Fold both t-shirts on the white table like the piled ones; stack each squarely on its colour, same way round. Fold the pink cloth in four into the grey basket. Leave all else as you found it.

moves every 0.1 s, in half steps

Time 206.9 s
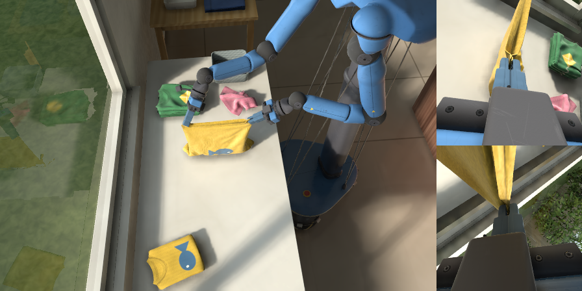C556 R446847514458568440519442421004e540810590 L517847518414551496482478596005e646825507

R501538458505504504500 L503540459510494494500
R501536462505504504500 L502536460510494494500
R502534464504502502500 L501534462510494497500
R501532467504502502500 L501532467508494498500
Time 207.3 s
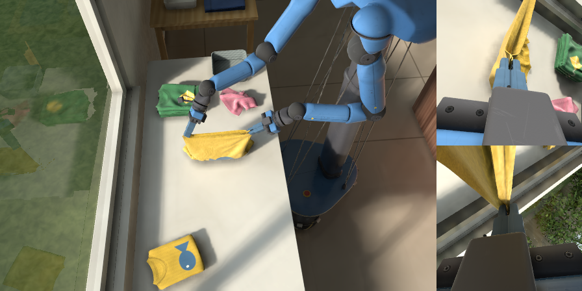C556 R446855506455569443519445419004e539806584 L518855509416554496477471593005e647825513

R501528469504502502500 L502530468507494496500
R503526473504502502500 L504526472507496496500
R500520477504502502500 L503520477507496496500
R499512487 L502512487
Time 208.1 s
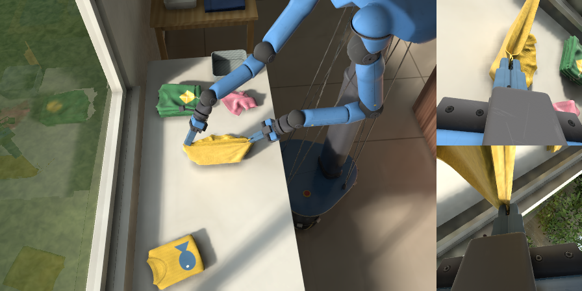C556 R447861500454570446518448417004e537800578 L518861504418557496473467590005e645825517

hold
L502500499
hold
B500501500
R500498504 L502498503 B501502500
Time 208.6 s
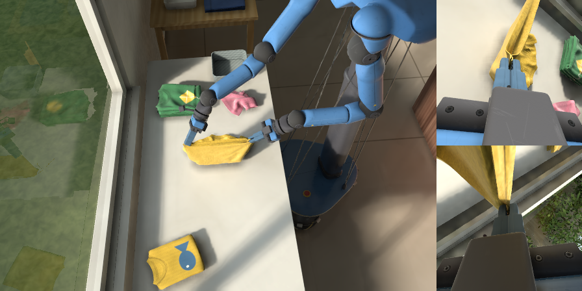C556 R447861500454570446518448417004e537800578 L518861503418557496473467590005e645825517

R501498506 L504498507 B502503500
R502500508 L505500509 B502503500
R503500510 L503500510 B503505500
R504502514 L504500514 B504506500
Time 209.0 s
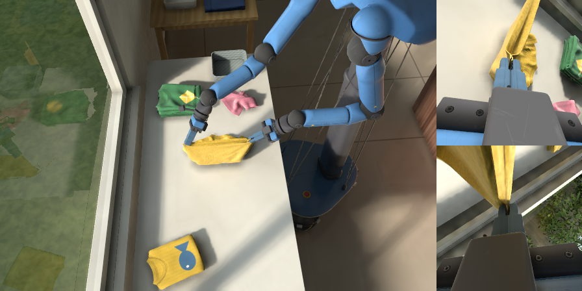C556 R447861500454570446518448417004e537803578 L518861503418557496473467590005e646825514

R505500516 L505500516 B504507500
R506500518 L507500517 B504508501
R506500522 L508498521 B505509501
R507498524 L509498523 B506510500
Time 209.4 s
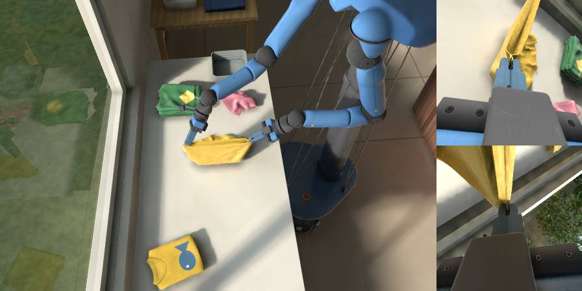C556 R447861500454570446519448417004e539807577 L518861503418557496473467590005e646824508

R507500524 L510500524 B507511500
R506502526 L509500527 B507512500
R506500526 L509500527 B508513500
R507500528 L510500529 B508513500
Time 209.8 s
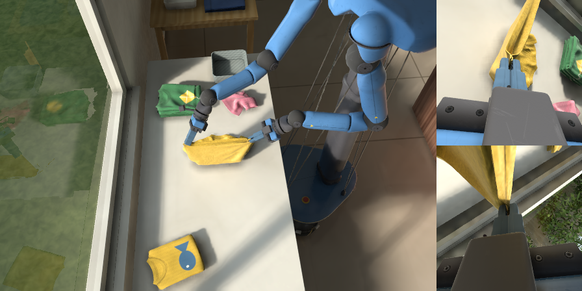C556 R447861500454570446519448417004e540811576 L518861504418557496473467590005e646824498

R508498530 L511500531500502500500 B508513501
R509500532 L511500531 B508513500
R512500532 L512500532 B508514500
R510498533 L512500532 B508515500
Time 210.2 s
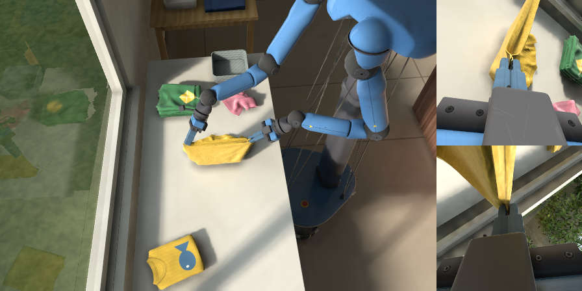C556 R447861501454570446519448417004e542815574 L518861504418556496473467591005e644823486

R509500532 L512500532 B508515501
R508500530 L511500531 B509514501
R508500530 L509500532 B509513500
R508500533 L509500532 B508513500
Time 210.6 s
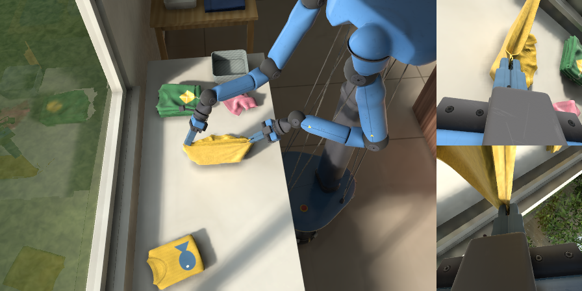C556 R447861500454570446519448417004e544819571 L518861503418556496473467591005e639824474

R507500531 L509498532 B507514500
R508498530 L511498531 B507513500
R509498527 L512498528 B507512500
R510500524 L510500524 B507511501
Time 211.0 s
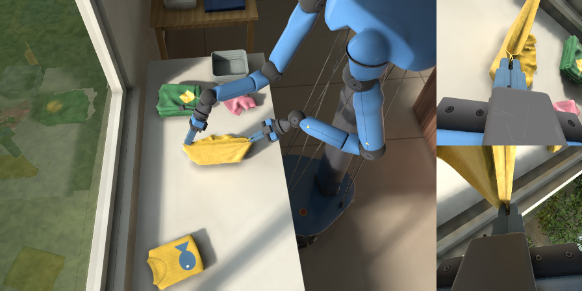C556 R447861501454570446519448417004e545821568 L518861504418556496473467591005e634824464

R507500524 L508500525 B507511501
R504500523 L507500524 B506510500
R503500521 L506500522 B505509500
R506500518 L507498519 B505508500
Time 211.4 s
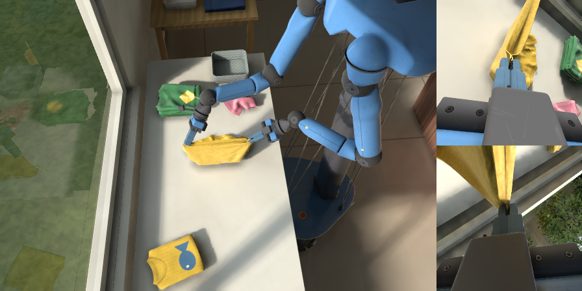C556 R446861500454570445519448417004e546823566 L518861503418557496473467591005e629825457

R507498517 L507498517 B504507500
R504498514 L507500512 B503506500
R502500511 L503500510 B502504500
R502498508 L502498508 B502503500
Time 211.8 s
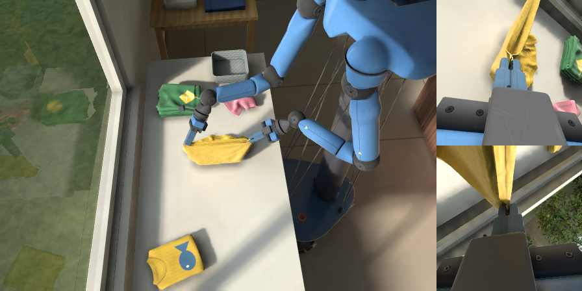C556 R447861500454570446519448417004e547824565 L518861503418556496473467591005e627825453

L503498505 B502502500
L502500503
R500500500
hold
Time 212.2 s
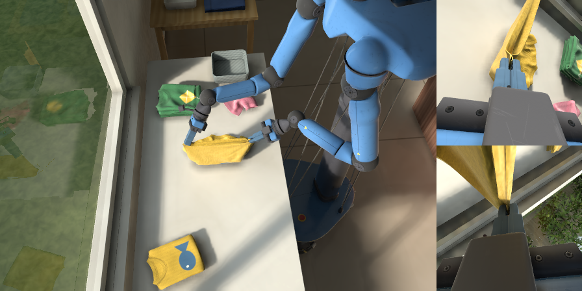C556 R446861500454570446519448417004e547824564 L518861503418557496473467591005e626825453

hold
hold
hold
L500500500
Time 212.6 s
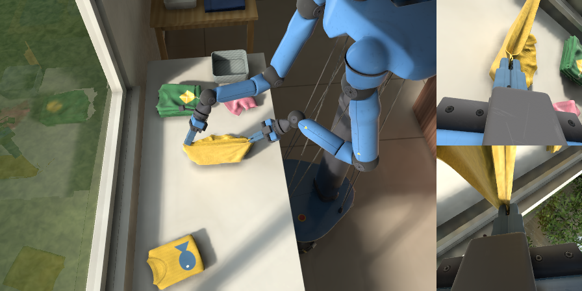C556 R447860500454570446519448417004e547824564 L518861503418557496473467591005e626825453

hold
hold
R500498500
Re500510500 L502498499e500510500
Re499516498 Le500516500
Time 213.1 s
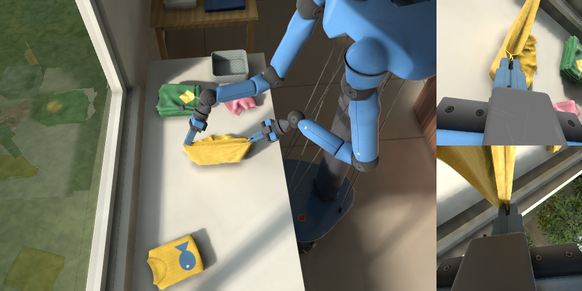C556 R447860500454570445519448417004e547824564 L518861503418557496473467591005e626826453

R500498500e497520499 Le500520500
Re497522499 L500496500e500522500
Re496526498 Le498528501
Re495530499 Le498532501
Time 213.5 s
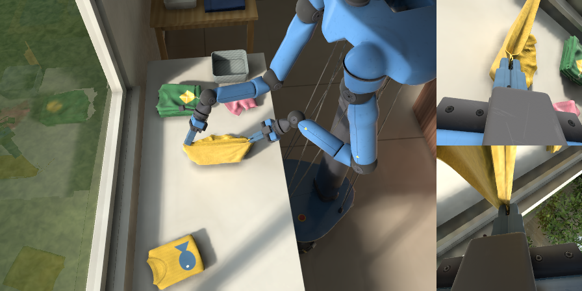C556 R447860500454570446519448417004e546829564 L518861503418557496473467591005e626831453

Re494532497 Le497536502
Re494534497 Le497538502
Re491536496 Le495540503
Re491536496 Le493544504
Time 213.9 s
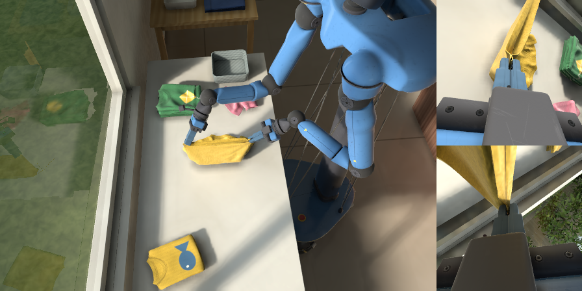C556 R447860500454570446519448417004e545837563 L518860503418557496473467591005e625839453

Re491536496 Le493544504
Re490536494 Le492544507
Re488536495 Le491546508
Re487536494 Le489546509
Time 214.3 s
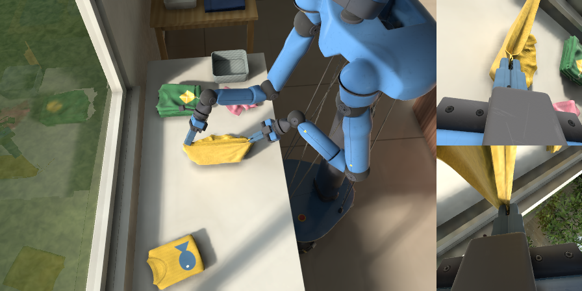C556 R447860500454570445519448417004e543845563 L518861503418557496473467591005e624849455

Re487534494 Le487546510
Re487534494 Le487546510
Re485534495 L501500502e484546512
Re484532493 Le483546515
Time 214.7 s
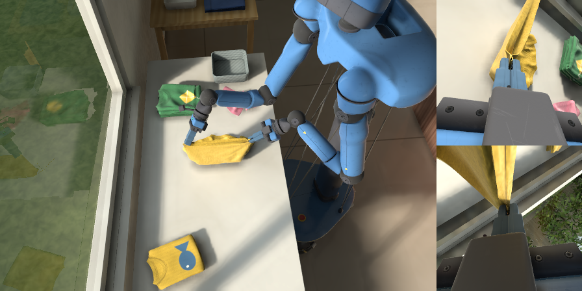C556 R447860500454570445519448417004e540853561 L518861503418557496473467591005e621859457

Re485530495 Le485544514
R500500500e488526495 Le485538514
Re488520495 Le488530512
Re491516496 L500500500e489524509
